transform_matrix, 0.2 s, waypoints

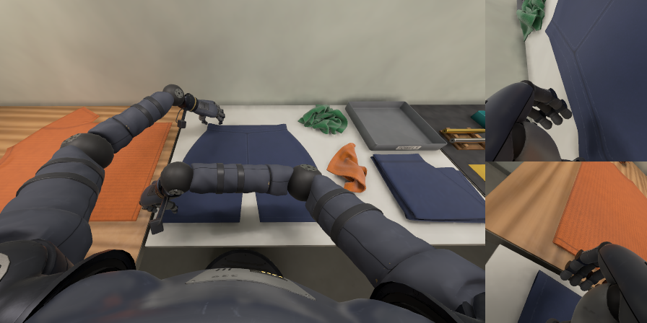R 275 275 49, 0 0 -100, 1 100 0, 50, tips 15 15 124, 21 79 125, 4 80 125, -12 80 122, -28 82 109. L 703 206 49, 39 4 -92, -17 98 -3, 50, tips 15 -14 124, 21 -79 125, 4 -79 125, -12 -80 122, -28 -82 109. Base. Head 6 54. Camera 122 8 562, 58 6 -81, 10 -100 0
right matrix: -1.000 0.009 -0.003 0.275 0.009 1.000 0.000 0.275 0.003 0.000 -1.000 0.049; gripper: 0.050; thumb: 0.015 0.015 0.124; index: 0.021 0.079 0.125; middle: 0.004 0.080 0.125; ring: -0.012 0.080 0.122; little: -0.028 0.082 0.109
left matrix: -0.905 -0.174 0.387 0.703 -0.172 0.984 0.041 0.206 -0.389 -0.029 -0.921 0.049; gripper: 0.050; thumb: 0.015 -0.014 0.124; index: 0.021 -0.079 0.125; middle: 0.004 -0.079 0.125; ring: -0.012 -0.080 0.122; little: -0.028 -0.082 0.109
base: 0.000 0.000 0.000
head: 0.099 0.948

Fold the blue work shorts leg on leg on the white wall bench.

right matrix: -1.000 -0.014 -0.004 0.275 -0.014 1.000 0.009 0.274 0.004 0.009 -1.000 0.036; thumb: 0.015 0.014 0.124; middle: 0.004 0.081 0.125
left matrix: -0.941 -0.169 0.294 0.704 -0.174 0.985 0.011 0.206 -0.291 -0.040 -0.956 0.037; index: 0.021 -0.080 0.125; ring: -0.012 -0.081 0.121; little: -0.028 -0.083 0.109
